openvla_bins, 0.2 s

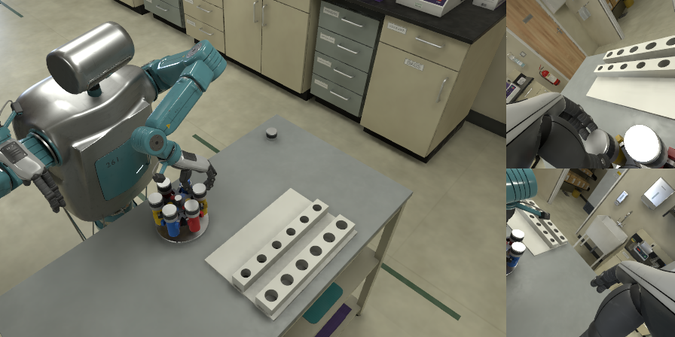R -467 53 931, 0 71 70, 82 40 -41, 96, tips 15 -12 123, 21 106 124, 4 106 125. L -154 53 1187, 0 71 71, -93 25 -25, 33, tips 15 -23 124, 21 -72 125, 4 -71 125. Base. Camera 1016, 1 -71 -70

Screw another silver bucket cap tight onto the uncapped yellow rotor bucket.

128 128 128 128 128 128 255 128 128 128 128 128 128 128 128 128 128 128 128 128 167 166 45 129 119 125 128 134 126 128 131 127 128 128 128
